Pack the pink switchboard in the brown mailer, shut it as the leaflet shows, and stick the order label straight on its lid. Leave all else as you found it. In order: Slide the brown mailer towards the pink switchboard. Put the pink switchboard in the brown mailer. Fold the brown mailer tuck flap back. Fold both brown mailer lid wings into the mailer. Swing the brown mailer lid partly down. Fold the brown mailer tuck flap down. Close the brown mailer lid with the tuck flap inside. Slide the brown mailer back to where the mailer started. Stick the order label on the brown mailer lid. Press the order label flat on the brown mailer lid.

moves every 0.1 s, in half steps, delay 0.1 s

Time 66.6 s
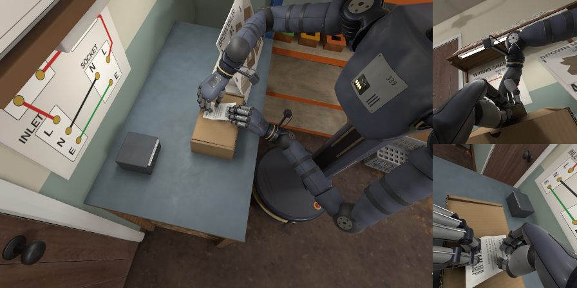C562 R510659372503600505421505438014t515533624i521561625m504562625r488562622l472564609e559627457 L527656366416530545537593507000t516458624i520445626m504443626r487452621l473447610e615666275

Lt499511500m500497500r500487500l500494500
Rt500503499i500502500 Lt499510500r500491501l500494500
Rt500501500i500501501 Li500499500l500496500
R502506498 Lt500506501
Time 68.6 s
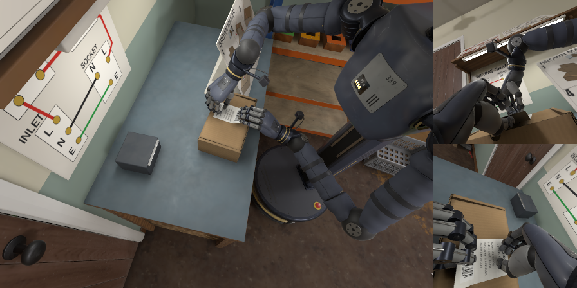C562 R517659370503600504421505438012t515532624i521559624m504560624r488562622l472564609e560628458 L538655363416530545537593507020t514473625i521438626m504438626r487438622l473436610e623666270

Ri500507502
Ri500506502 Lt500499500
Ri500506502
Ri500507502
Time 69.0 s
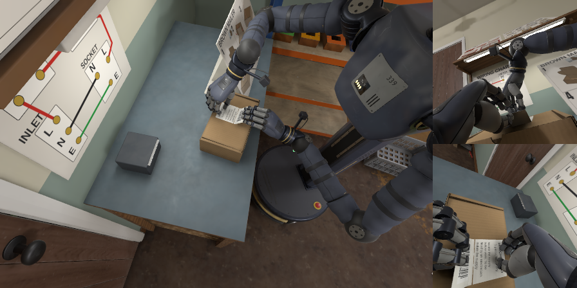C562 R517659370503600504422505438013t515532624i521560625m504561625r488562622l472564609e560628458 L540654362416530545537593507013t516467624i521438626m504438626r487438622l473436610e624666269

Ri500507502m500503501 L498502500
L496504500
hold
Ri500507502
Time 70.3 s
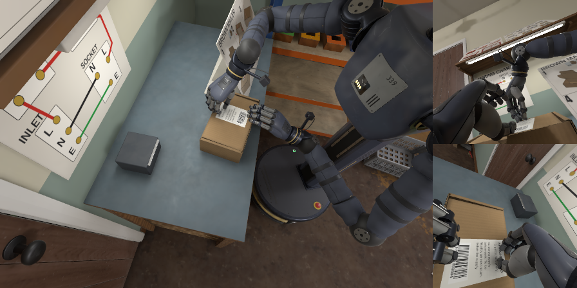C562 R517659370503600504421505438014t515532624i521561625m504562626r488562622l472564609e560628458 L546652360416530545537593507044t515483624i521423626m504424626r487423622l473421610e628666266

L507500495
Rm500499500
Ri501509503 L498502500
hold
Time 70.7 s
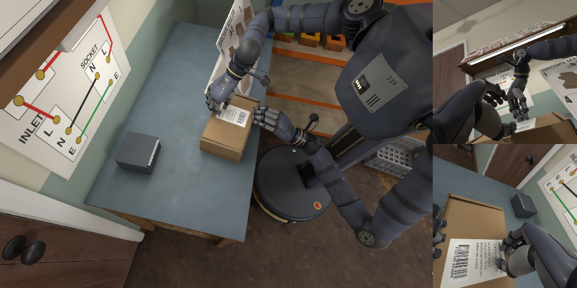C562 R517659370503600504422505438014t515532624i521561625m504562625r488562622l472564609e560628458 L549651359416530545537593507045t515483624i521423626m504423626r487423622l473421610e630665265

L492508481
L483522452
L478532431
Ri500510501 L476536425e504464446
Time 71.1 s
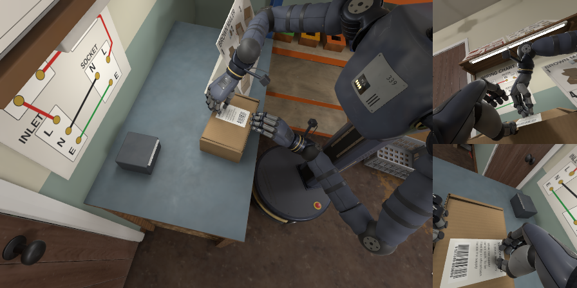C562 R517658370503600504421505438014t515532624i521560626m504561625r488562622l472564609e560628458 L547654352416530545537593507045t515483624i521423626m504423626r487423622l473421610e631663261

L477540439e501472460
L480548463e498486484
L484546484e496498500
L488536497e493504507
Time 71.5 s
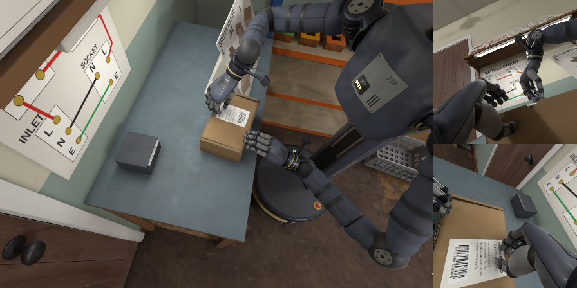C562 R517659370503600504421505438014t515532624i521561625m504561625r488562622l472564609e560628458 L543663341416530546537593507045t515483624i521423626m504423626r487423622l473421610e631658253

R504508496 L492522501
R517508492
R529510489
R536510488
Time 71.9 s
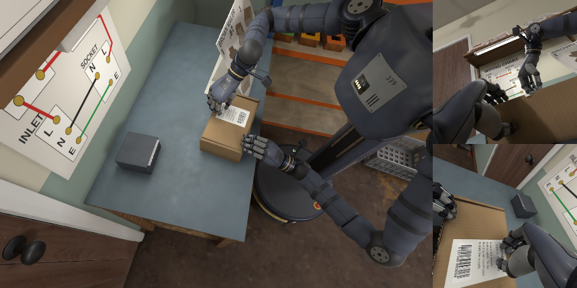C562 R519658370502600504421504439017t515532624i521566626m504561625r488562622l472564609e560628458 L541667341416530545536593507045t515483624i521423626m504423626r487423622l473421610e630658254

R538512486i501503501
R536512486i501500500 Ll499500499
R536512488i501497500
R535512490i501496500
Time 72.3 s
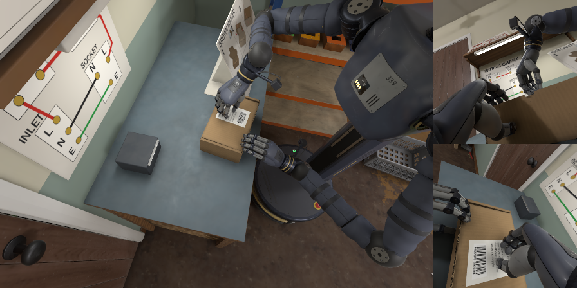C562 R526658367502600504421504439018t515532624i521569627m504561625r488562622l472564609e560630457 L541667341416530545537593507045t515483624i521423626m504423626r487423622l473420609e630658254

R538512488i501495499
R538512488i501495499
R538512488i500495499
R535510490i500496500 Ll500501501
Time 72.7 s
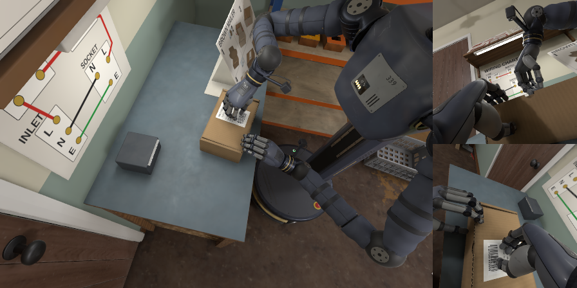C562 R533659364502600504421504439015t515532624i522563626m504561625r488562622l472564609e560632455 L541667341416530545537593507045t515483624i521423626m504423626r487423622l472420609e630658254

R535510490i500497500
R536508488
R527508491
R510508497i500501500
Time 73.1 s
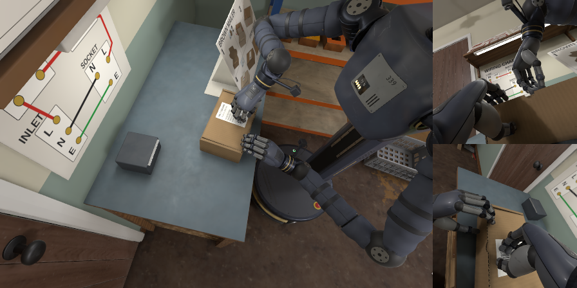C562 R540660362502600504421504438013t515532624i521559625m504561625r488562622l472564609e560634453 L541667341416530545537593507045t515483624i521423626m504423626r487423622l472420609e630658254

R492506503i500502500
R475506509i500503500
R460504516 Ll500501500
R456504519i500505501m500503501e500482516
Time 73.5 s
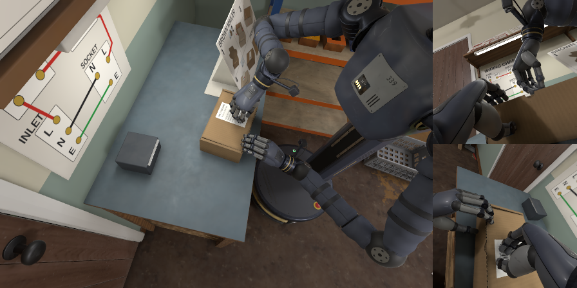C562 R538660363503600504422505438012t515532624i521558624m504559624r488562622l472564609e560634453 L541667341416530545537593507045t515483624i521423626m504423626r487423622l472420609e630658254

R454504519
R454504517i499505502
R454504517m500503502
R456504517i500505502
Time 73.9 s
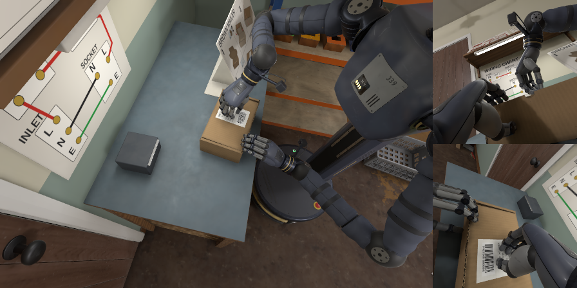C562 R528659366503600504422505438013t515532624i521559625m504561625r488562622l472564609e560631456 L541667341416530545537593507045t515483624i521423626m504423626r487423622l472421609e630658254

R464506514i500506502m500503502 L498502500
R477506509
hold
R494508503i500506501
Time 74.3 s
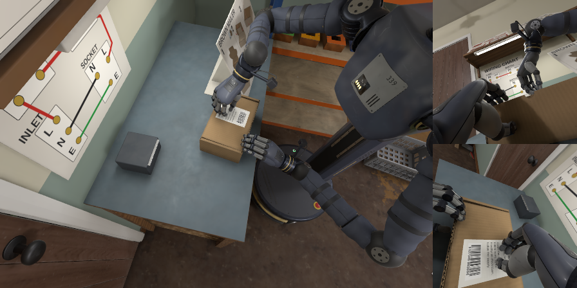C562 R522659368503600504422505438014t515532624i521560625m504561625r488562622l472564609e560629457 L541667341416530545537593507045t515483624i521423626m504423626r487423622l472421609e630658254

Rm500503501
hold
Rm500504501 Ll500501499
R498494502t500492500i500514501m500513501r500508500l500509500 L500492498
R498470504t500487500i500521500m500518500r500510500l500510500 L507476493
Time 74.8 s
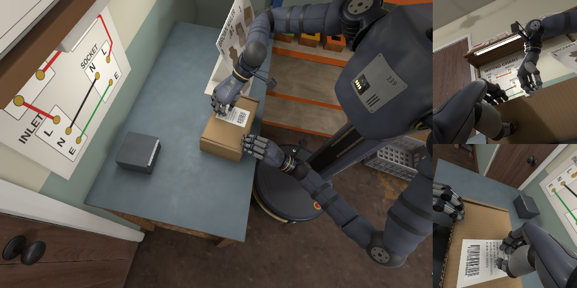C562 R522659368503600504422505438016t515532624i521562625m504562625r488562622l472564609e560629457 L541667341416530545537593507045t515483624i521423626m504423626r487423622l473421609e630658254

R503444510i500515499m500513499r500510500l500510500 L514464482
R511430525i500502499m500503499r500506500l500506500 L520456464l500499501
R517426542i500495500m500497500 L522454452
R520428553 L518454446
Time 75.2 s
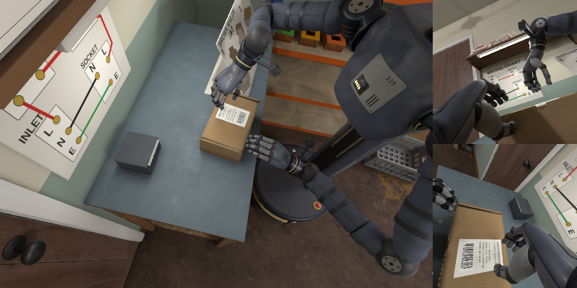C562 R523647372503600505421505438043t515520624i521578625m504577625r488574622l472576610e559625459 L545659335416530545537593507045t515483624i521423626m504423626r487423622l472421609e633655249

R519430559i500497500 L516456446
R519430559 L518456446
R517444546 L515466457
R510474521 L506484481
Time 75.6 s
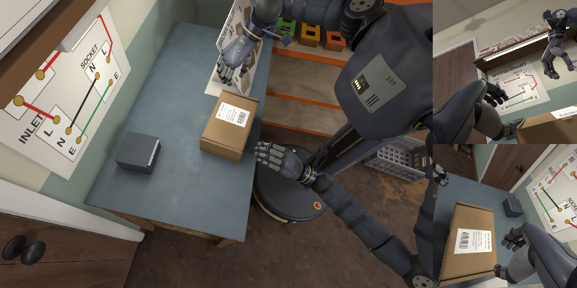C562 R528631385503600505421505438040t515519624i521574625m504574625r488575622l472577610e563616468 L549649323416530545537593507045t515483624i521423626m504423626r487423622l473421609e640644238

R502496504
hold
hold
hold
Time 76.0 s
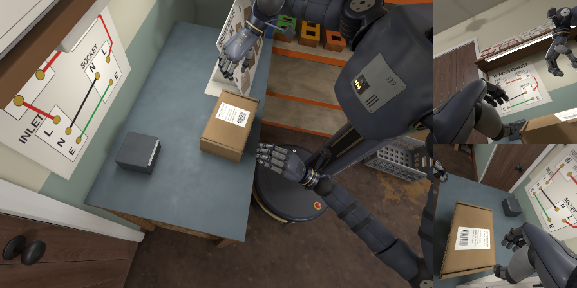C562 R528630386503600505421505438040t515519624i521574625m504574625r488575622l472577610e564614470 L549649322416530545537593507045t515483624i521423626m504423626r487423622l473421609e641642236

hold
L504498498
hold
hold
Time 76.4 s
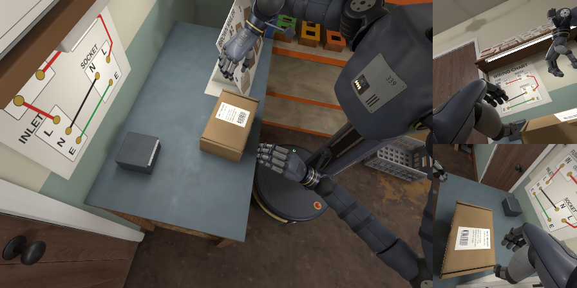C562 R528630386503600505421505438040t515519624i521574625m504574625r488575622l472577610e564614470 L549648322416530545537593507045t515483624i521423626m504423626r487423622l473421609e641642236

hold
hold
hold
hold
